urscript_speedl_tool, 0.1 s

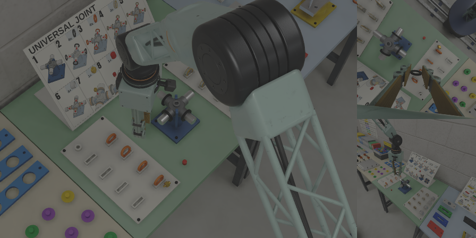R -62 1219 713, -1 100 -1, -22 -1 -98, 40. Base. Camera 1359, 3 86 51, 100 -3 0

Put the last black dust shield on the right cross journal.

speedl(in_tool([0.171, -0.225, -0.067, -0.03, 0.01, -0.97]), a=5)
rq_move(211)
set_base([0.000, 0.000, 0.00])
